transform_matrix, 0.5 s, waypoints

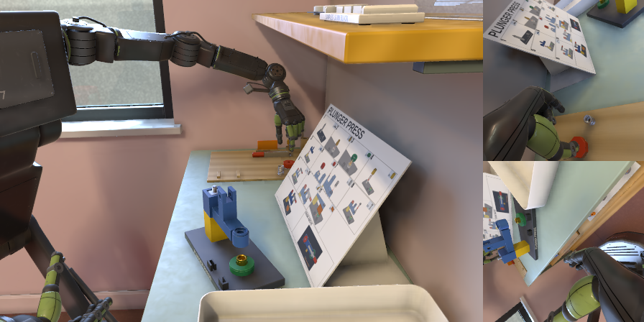R 402 -177 102, -37 91 17, 34 30 -89, 96, tips 15 -12 123, 21 106 124, 4 106 125, -13 107 122, -28 104 102. L 484 579 105, -1 3 -100, -77 64 3, 35, tips 15 -12 125, 15 -82 126, 6 -43 74, -10 -40 66, -22 -39 60. Base. Camera 859 -511 504, -41 83 -37, 90 43 -3
right matrix: 0.863 0.343 -0.371 0.402 0.272 0.303 0.913 -0.177 0.426 -0.889 0.169 0.102; gripper: 0.096; thumb: 0.015 -0.012 0.123; index: 0.021 0.106 0.124; middle: 0.004 0.106 0.125; ring: -0.013 0.107 0.122; little: -0.028 0.104 0.102
left matrix: -0.643 -0.766 -0.010 0.484 -0.766 0.643 0.031 0.579 -0.017 0.028 -0.999 0.105; gripper: 0.035; thumb: 0.015 -0.012 0.125; index: 0.015 -0.082 0.126; middle: 0.006 -0.043 0.074; ring: -0.010 -0.040 0.066; little: -0.022 -0.039 0.060
base: 0.000 0.000 0.000

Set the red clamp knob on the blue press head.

right matrix: 0.863 0.344 -0.371 0.402 0.271 0.304 0.913 -0.177 0.427 -0.889 0.169 0.102
left matrix: -0.344 -0.939 -0.002 0.485 -0.939 0.344 -0.003 0.614 0.003 0.001 -1.000 0.065; gripper: 0.036; index: 0.015 -0.083 0.126; little: -0.021 -0.040 0.059
